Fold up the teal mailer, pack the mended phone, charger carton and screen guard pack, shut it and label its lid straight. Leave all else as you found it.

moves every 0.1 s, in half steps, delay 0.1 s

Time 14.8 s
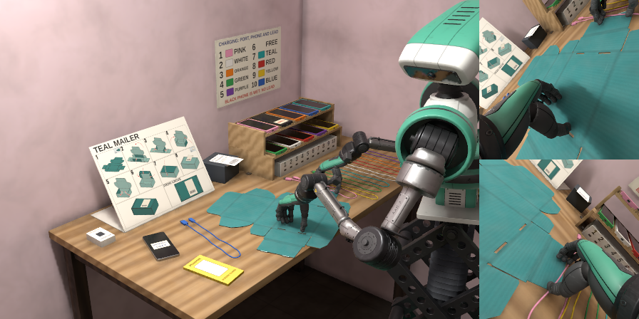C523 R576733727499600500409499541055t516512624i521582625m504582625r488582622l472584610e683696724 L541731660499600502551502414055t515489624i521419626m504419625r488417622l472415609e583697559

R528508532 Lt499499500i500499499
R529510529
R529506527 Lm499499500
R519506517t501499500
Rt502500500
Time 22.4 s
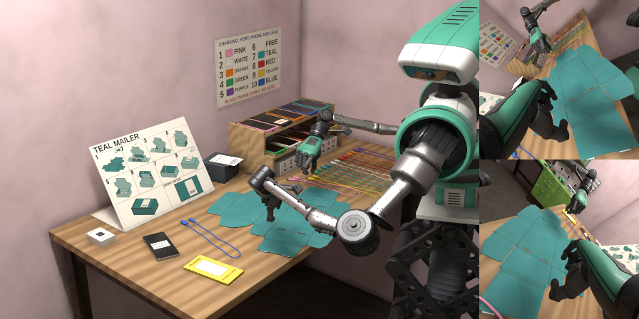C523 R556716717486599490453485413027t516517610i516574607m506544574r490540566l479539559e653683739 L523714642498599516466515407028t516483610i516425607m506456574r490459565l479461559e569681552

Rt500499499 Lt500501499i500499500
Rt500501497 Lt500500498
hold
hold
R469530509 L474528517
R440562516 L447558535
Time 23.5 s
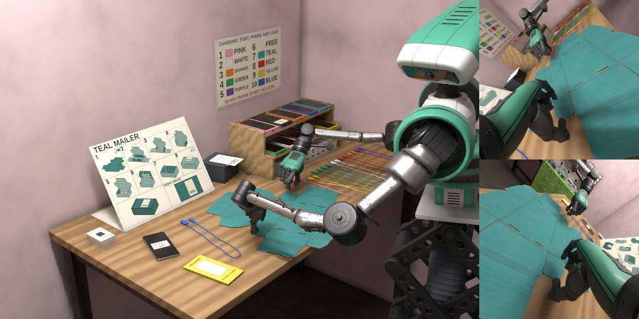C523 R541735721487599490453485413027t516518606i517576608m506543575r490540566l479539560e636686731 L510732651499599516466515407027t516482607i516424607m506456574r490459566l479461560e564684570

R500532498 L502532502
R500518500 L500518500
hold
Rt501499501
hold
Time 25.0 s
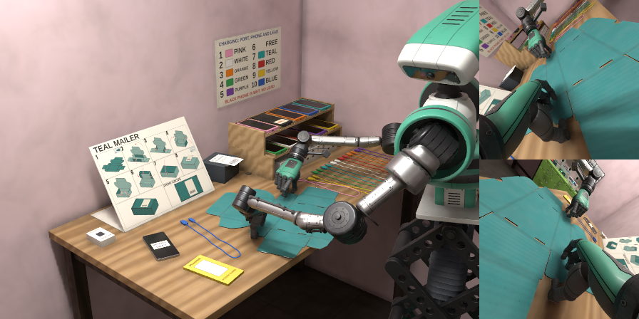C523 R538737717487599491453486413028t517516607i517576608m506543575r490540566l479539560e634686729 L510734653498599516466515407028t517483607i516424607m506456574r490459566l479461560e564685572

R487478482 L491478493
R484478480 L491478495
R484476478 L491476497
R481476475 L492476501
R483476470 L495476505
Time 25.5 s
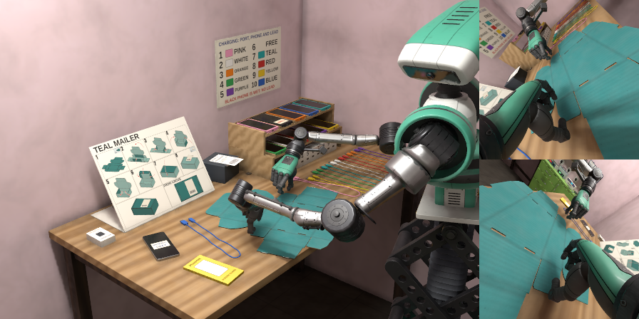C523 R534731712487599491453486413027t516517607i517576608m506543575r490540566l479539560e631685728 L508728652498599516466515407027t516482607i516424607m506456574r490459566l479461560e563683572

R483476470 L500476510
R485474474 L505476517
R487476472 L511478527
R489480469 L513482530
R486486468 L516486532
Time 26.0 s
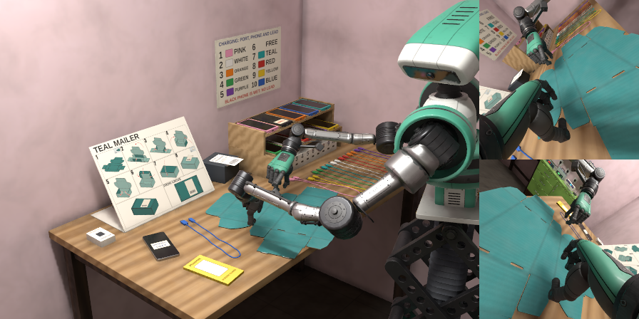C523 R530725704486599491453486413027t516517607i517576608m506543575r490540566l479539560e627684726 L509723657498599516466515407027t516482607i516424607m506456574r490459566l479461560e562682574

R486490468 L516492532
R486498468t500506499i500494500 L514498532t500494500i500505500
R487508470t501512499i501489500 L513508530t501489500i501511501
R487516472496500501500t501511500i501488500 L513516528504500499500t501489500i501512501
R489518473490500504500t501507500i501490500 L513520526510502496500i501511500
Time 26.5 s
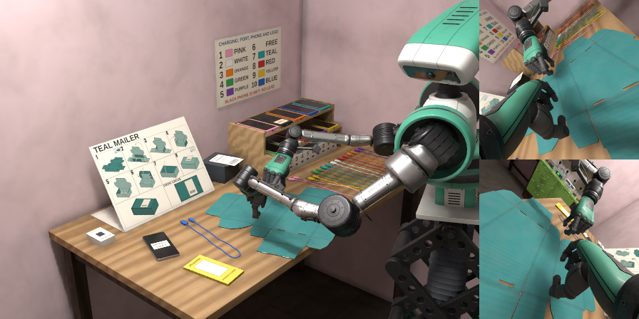C523 R526726697486599490453485413013t517527606i517566608m506543575r490540566l479539560e624685722 L513723665498599517466515407013t517473607i517434608m506456574r490459566l479461560e562683578

R490520475487500506500i501495500 L512522524513502494500i501506500
R490524475485500507500t500504500i500497500 L512524522515502493500t500496500
R492526479485498507500t500498500i501497499r500500499 L511528518515500493500t500501500i501503499
R495530485485498507500t500502498i501492497m500500498r500500498l500500498 L508530513515500495500t500498497i501508496m500500498r500500499l500500498
R496530490489500506500t500502500i500499500m500501500r500500499l501500500 L505530507511500496500t500499500i500500499m499500500r500500501l499500500
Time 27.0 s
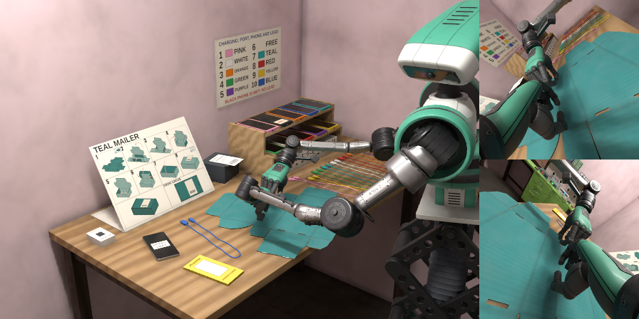C523 R524732691482596478455472415005t517530606i519558607m506543574r490540566l478539559e623688718 L515730670504596529466528410005t517469606i519442607m506456574r490459565l479461559e565687581

R497528496494500503500t500503500m500500501r500500501 L503526504t500497499i500502499m500500499r499500500
R500520498t500502500m500500501r500500501l500500501 L500518502t501492497i501504498m500500498r500500498l500500498
Rt500501500 L500510500500500500500t500499500i499498501m500500501r500501500l501500500
Ri500501500 Li499496502r500500501l501500501
Lm500500502
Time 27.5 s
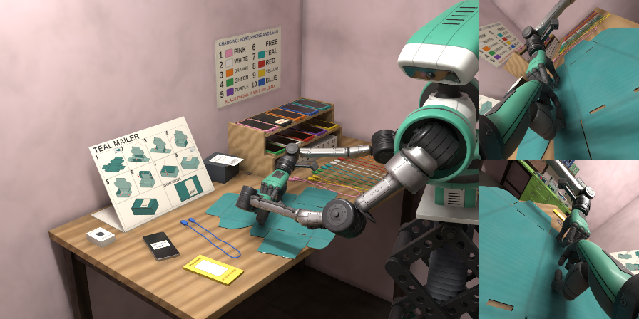C523 R524736690480595476455469416003t517534606i518559608m506544574r490540566l478539560e623688716 L516734671505595531467531411000t518465605i518442607m506457574r490460565l479461559e566688583

Lt500501501
R500502500 L502500500
R500508500 L502510500
R500512498 L500518498
R493510493 L493514493
R485510486 L485512486
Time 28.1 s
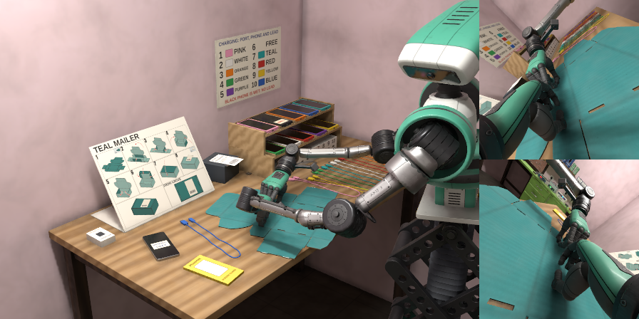C523 R524737690480595476455469416003t517534606i518560608m506543574r490540566l478539560e622688715 L516735671505595531467531411001t518465605i518441608m506457574r490460566l479461560e566687583

R478510479498500500500 L481512483
R478510479 L476510480t499505502
R478510477 L476510478t499506503
R481510481 L478510477t498507503
R487510486 Lt498508504
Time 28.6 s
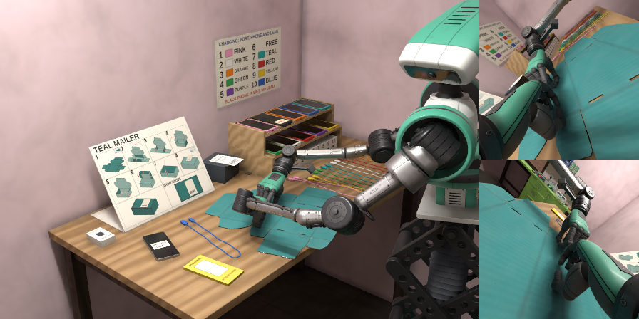C523 R519737686480595476455469416003t517534606i518560608m506543574r490540566l478539560e617686712 L511735667504595531466531411000t518462604i518441608m506457574r490460566l479461560e564686584

Rt501501501 L492510491
R497510496 Lt499509504
hold
Lt499509503
R500496498 L497500494
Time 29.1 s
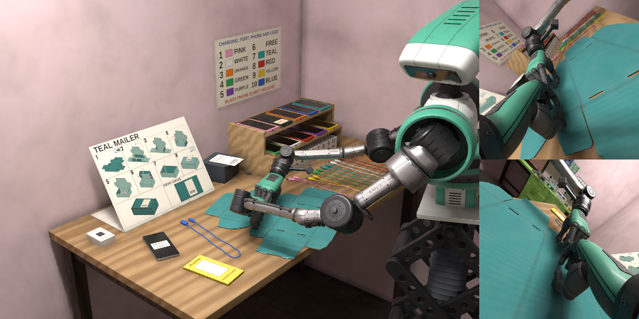C523 R518737685480595476455469416002t518534607i518560608m506543574r490540566l478539560e616686711 L511734666504595531466531411001t518464606i518441608m506457574r490460566l479461560e564685584

R500472498 L497478494e495492485
R506452509500500500500t500493501i499506500 L495458485500500500500t499514502i499493500e493490473
R522448531504500499500t499490500i499511500e525496540 L493446469496500503500t499512499i498487500e493488461
R540464554508500497500t498485500i498515500 L494458444490500504500t499510499i498485500
R549480571509500494500t497489500 L491474426487498504500t500504498
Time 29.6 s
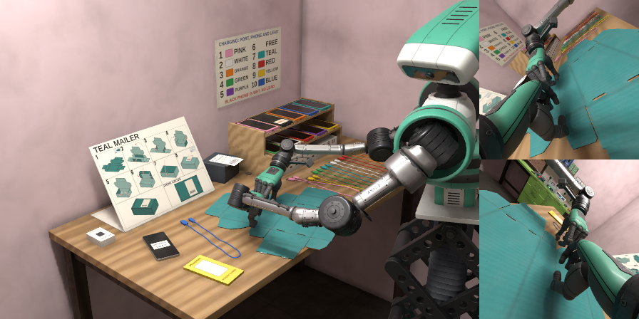C523 R520729689480596478455471415014t518527607i517568608m506543574r490540566l478539560e621686718 L509727661503596529466528410022t516480608i517431608m506457574r490460566l479461560e563683576

R550490577511500494500t498493500 L485486415485498507500t500501499
R550496579511500494500 L485490411483498507500
R552494578511502494500 L488492431487500506500
R552494580511502494500t501500499 L496494464492500503500
R541496564510500496500t501500499 L501498492
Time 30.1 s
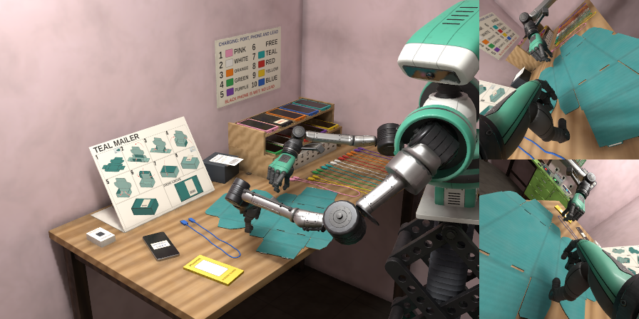C523 R533726708485598487453481414027t515518607i516576608m506543574r490540566l478539560e633685729 L506724642497598517466515407028t516483607i516424608m506457574r490460566l479461560e563681564

R522498535 L500500500
hold
hold
hold
hold
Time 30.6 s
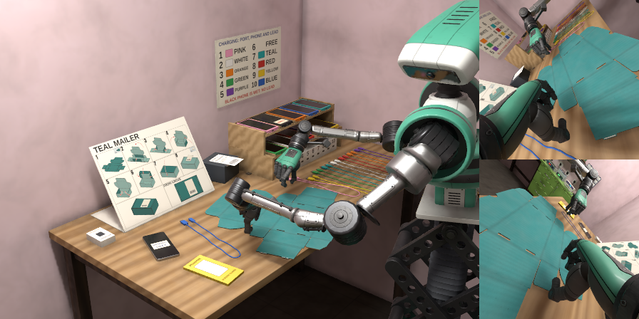C523 R537726715486598490453485413027t516518606i516576608m506543574r490540566l478539560e635685731 L506724642497599517466515407028t516483607i516424608m506457574r490460566l479461560e563681564

hold
R507532515502500500500 L502534500
R513560526502500498500 L504566497500498498500
R512568522 L506572497
R503548508 L502548500
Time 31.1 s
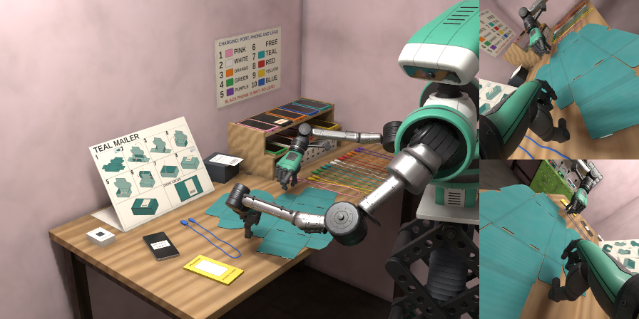C523 R539734718487599491453486413027t516518606i516576608m506543574r490540566l478539560e635686730 L506732642498599516467515407028t516483607i516424608m506457574r490460566l479461560e565684566

R497526492 L500524500
R493510481 L502510500
R492504475
R490504477
R490504477 Lt501500500
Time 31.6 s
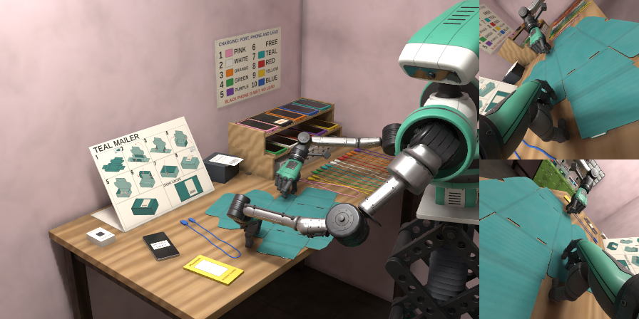C523 R538738715487599491453486413027t516518606i516576608m506543574r490540566l478539560e634687728 L506736642498599516467515407027t515482607i516424608m506457574r490460566l479461560e565684567

R488502478
R490502475t500499501
R490502477
R493504485 Lt501501500
R497504492
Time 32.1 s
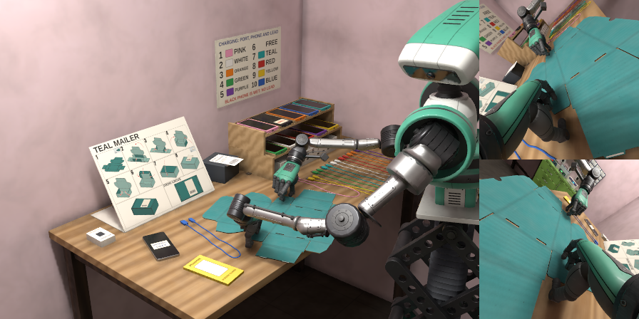C523 R536738710487599491453486413028t515517607i516576608m506543574r490540566l478539560e632687726 L506736642498599516467515407027t516482606i516424608m506457574r490460566l479461560e565684567

Rt501500500 Lt502501500
hold
hold
R496506499 L505504503
R492508499 L509504507
L514504510
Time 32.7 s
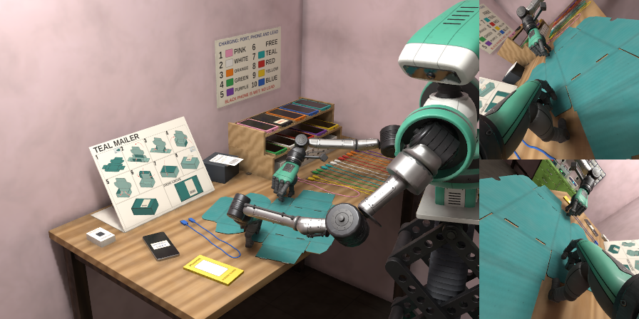C523 R535738710487599491453486413028t517517607i516576608m506543574r490540566l478539560e631687726 L507736642498599516467514407028t516483606i516424608m506457574r490460566l479461560e565684567

L512504510
R497508496 L508506513
R497508494 L507506515
Rt499500500
R497506496 L503504508
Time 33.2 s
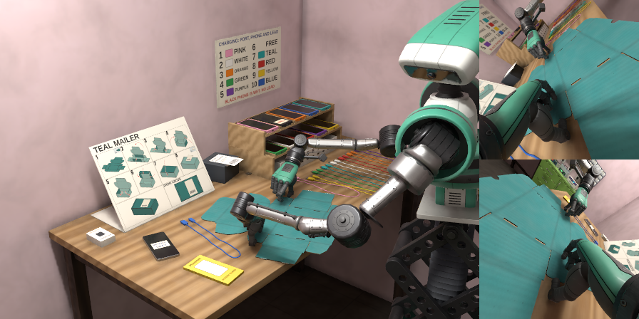C523 R535738709487599492453486413028t517517607i516576608m506543574r490540566l478539560e631687725 L509736644497599516467514407028t517483607i516424608m506457574r490460566l479461560e566685567

R497500496 L503498508
R497494496 L503492508t501499500
R497484496t499502499 L503484508
R499476494 L503476508t500498499
R498472490e499492508 L506470511t499497499
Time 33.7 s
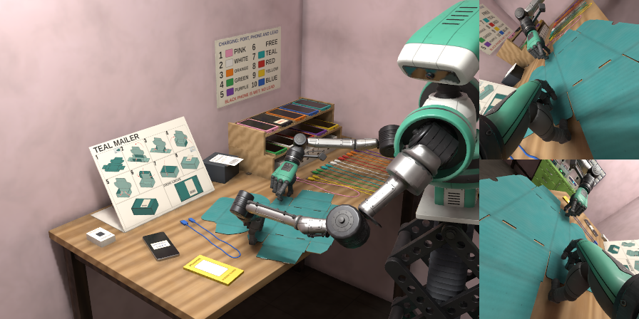C523 R534736710487599491453486413029t516516607i516576608m506543574r490540566l478539560e631687726 L509734645498599516467514407030t518485608i516424608m506457574r490460566l479461560e566685566

R495472485 L506470513
R493470481t500503499 L507470519t499496498
R492470475t500504498 L508470523t499496498
R489472469 L511472531t498495498
R488478466 L514476534t498495498
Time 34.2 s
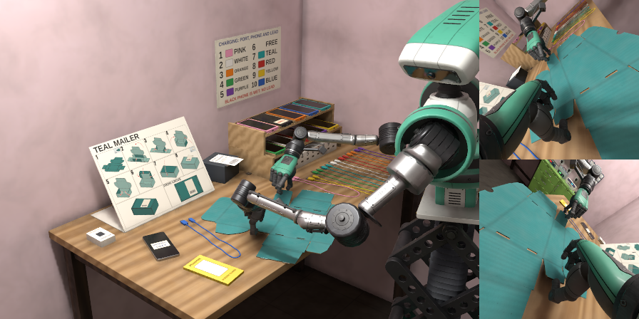C523 R533728706487599492453486413028t516517606i516576608m506543574r490540566l478539560e630685727 L510726648497599516468514406029t517484607i516424608m506457574r490460566l479461560e565683566

R485484462 L517484538
R485492462 L515492540t498496499
R483498460 L515498542t499498499
R483504460t501501501i500497500 L513504540t500499501i500503500e495500517
R484514464t502505501i501492500 L512514536t501495501i501508500
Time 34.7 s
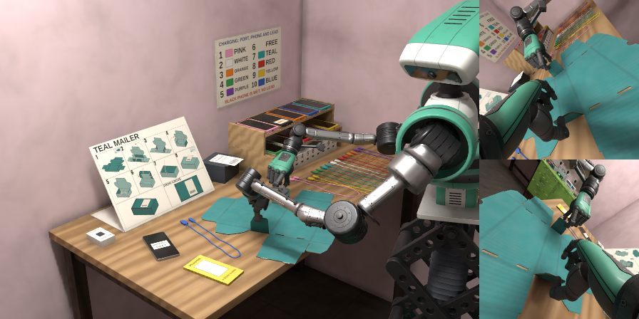C523 R530723698486599492453486413023t515521605i516576608m506543574r490540566l478539560e627685725 L514721657497599516467514407022t516478604i516425608m506457574r490460566l479461560e564683570

R486522468498498500500t502509502i501488500 L510522533t502492502i502512500
R487530472494496501500i502488500 L509528531506498497500t501493502i501512500
R489530473489494504500t501503502i501495500 L509528529511498494500t501498502i501505500
R491522473483494507500t500492500i501495500 L511522527515498493500t499507500i500502500
R494522475481496509500t500496499i500497498m500500499r500500499l501500499 L514524522517498493500t500504499i501502498m500500499r500500499l500500499
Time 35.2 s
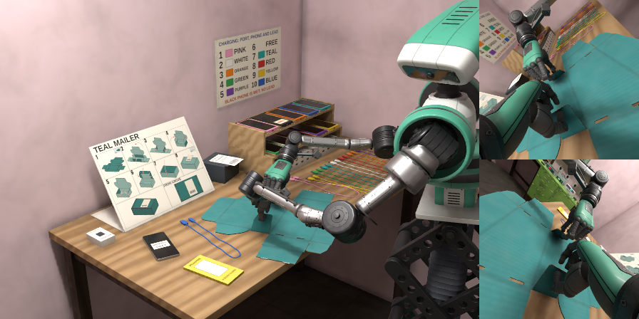C523 R527729690485598484457479412009t517529607i518562608m506543574r490540566l478539560e624687720 L517726664501598522469521407009t517471606i518437608m506457574r490460566l479461560e565686574

R495526481483498507500m500500498r500500498l501500498 L511528516517500495500i500503498m500500498r500500498l500500498
R494530487487500506500t500504499i500497498m500500497r500500497l500500498 L506532513515500495500t501497499i501504498m500500497r500500497l500500498
R497530492492500503500t500504499i500497499m500500497l500500498 L503532508t500497499i500504499m500500497l500500498
R499526496496500503500t500505499i500496499r500501498l500501498 L503526504504500499500t500496499i500504499r500499498l500500498
R500516498t501505499i501496499m500500498r500501498 L502514502t500496499i500504499m500500498r500499498
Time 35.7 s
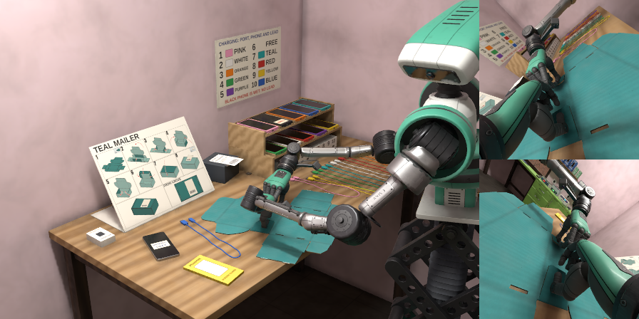C523 R526736686481595475459469414006t517530605i519557605m506543570r490540563l479539557e624689716 L518733668504595531470531410006t517471605i519442606m506457570r490459563l479461557e568689576

Rt501505499i501496499l500501498 Lt501495499i501504499l500499499
Rt501505499m500500498r500500498 Lt501495499i501504499m500499498r500500498l500499499
Rt500501502i498505503m500500505r500498503l500498503 L500506500t501495499l501499499
Ri498506503l501498503 Lt500500502i499494503m500500505r500501505l501502503
R503490508t500499502l501499503 L497490492t500501503
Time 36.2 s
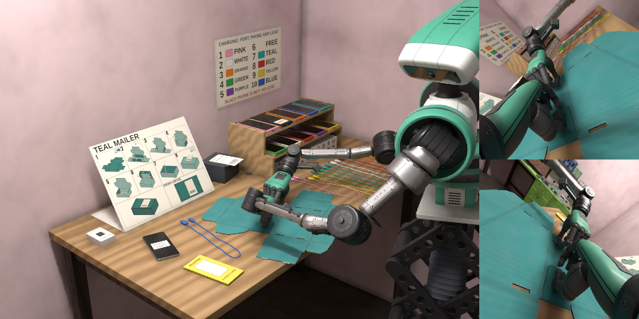C523 R526736686480595475459469414001t518535605i518558607m507543573r490539564l479539558e624689716 L518734667503595531470531410000t518465604i520446605m506456569r490459562l479460556e568689576

R510466523t500499502r500501502 L493466481t500502503m500500505
R517444540500500500500t500494502i499506500 L485444462498500500500t500506503i499494501l500500501
R529434550504500497500t499487502i498511500l500500501 L485434448496500501500t499512502i498489500l500499501
R540436558510500496500t499485500i498515500 L486434431490500504500t499515501i498485500
R548436567515500493500t498490500 L488434419487498504500t498511500i498488500
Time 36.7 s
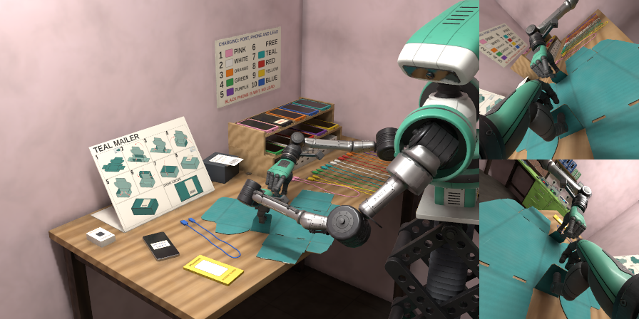C523 R531724696481596478458472414019t517523608i517570608m506543574r490540566l479539559e629688724 L515722657502596529469528409019t517477608i517430608m506456574r490460566l479461559e567686568

R564458552515500493500t499495499e552488554 L508456419485498505500
R584494518509500494500e577504544 L545492429488500502500t499502499
R604528488505500495500t500499499 L577522440492502501500
R608534477504500497500 L590530444t501500499e556496411
R608534477504500497500 L592532444496500501500
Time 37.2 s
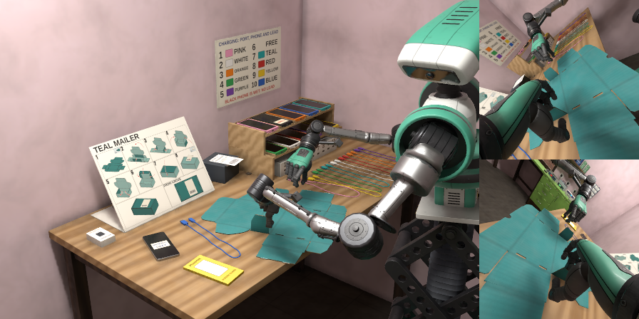C523 R552723701484598486457481412027t516518607i516576608m506543574r490540566l479539560e649689733 L527720639499598520469519407028t516482607i516424608m506456574r490460566l479461559e574684548

R606534478504500497500 L590534444496500501500
R606538478504500497500 L588534444494500501500
R604540478504500497500 L588534446
R582544480 L575538455496502501500
R546548486502500498500 L550548473
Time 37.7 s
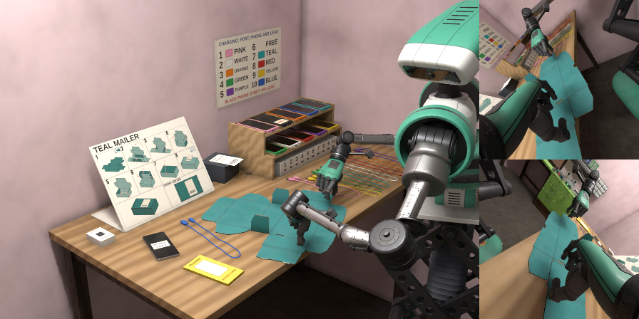C523 R577732695485598490456484412027t516518607i516576608m506543574r490540566l479539560e674687737 L548729626497599517470515406028t516482607i516424608m506456574r490460566l479461559e588676529

R515548491 L523550490
R500542498 L506544497
R498526500 L502528500
hold
hold
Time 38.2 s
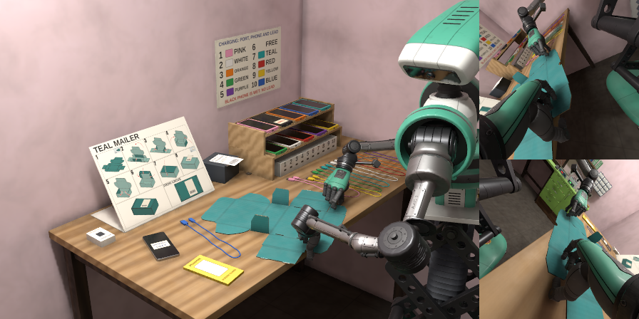C523 R579738694486599491456486411026t515519606i516576608m506543574r490540566l479539560e675688735 L552737624497599517469515406028t516482607i516424608m506456574r490460566l479461559e591678529

Rt501498501
R498516500
Rt501497501 L498502502
R495512497t501497501 L501500508
R491508493 L505500515
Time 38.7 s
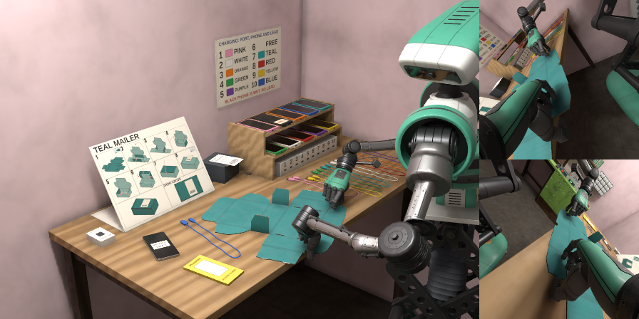C523 R579738694486599492456486411027t516518606i516576608m506543574r490540566l479539560e675688735 L552737625498599517469515406027t516482607i516424607m506456574r490460566l479461559e591678529

R488508490 L507500519
R490508488 L505500517
R494510489 L502500510
R497508492
R497502492 L500494502
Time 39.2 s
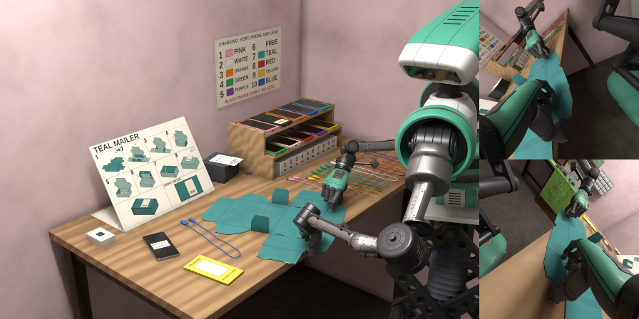C523 R578738693487599492456487411030t517515607i516576608m506543574r490540566l479539560e673689735 L553737627497599516469515406028t517483607i516424608m506456574r490460566l479461559e590680530

R497496492t500502500 L501486504t499499499
R497488492 L501480504
R497480492t499503499 L501476506
R496472490t499504498 L504474510
R496470487t499505498 L506472513
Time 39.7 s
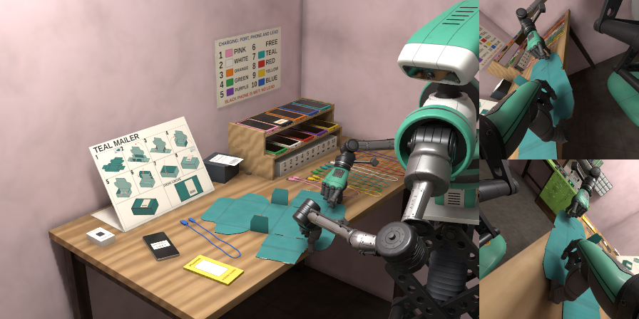C523 R577735692487599491456486411030t516515608i516576608m506543574r490540566l479539560e673688735 L553733628497599516469515406029t516484607i516424608m506456574r490460566l479461559e589678529

R495468481 L507470517
R492470477t500506497 L508472521t500497498
R489472471 L511474527t500496498
R488476466t500506497 L514478532t500496498
R487482460 L514484536
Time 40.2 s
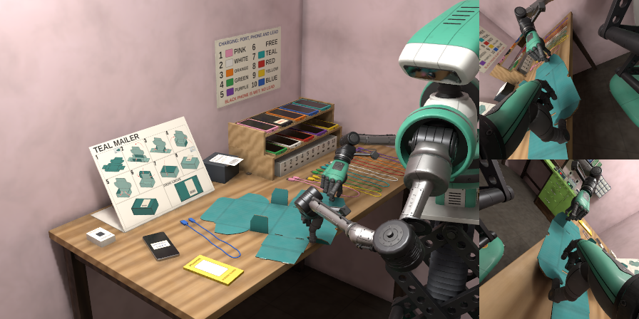C523 R576726688486599491456486411027t516518606i516576608m506543574r490540566l479539560e670688736 L555725632497599516469514406028t515482606i516424608m506456574r490460566l479461559e587678531

R485490458 L515490538
R485498460t501500500 L513496538
R485504460t502500501i501497500 L510496537t501501501i500503500
R486512464t502504502i501492500 L512502532500498500500t500502501i501509500
R488522466498498498500t502507502i501488500 L511510531t500502501i501512500
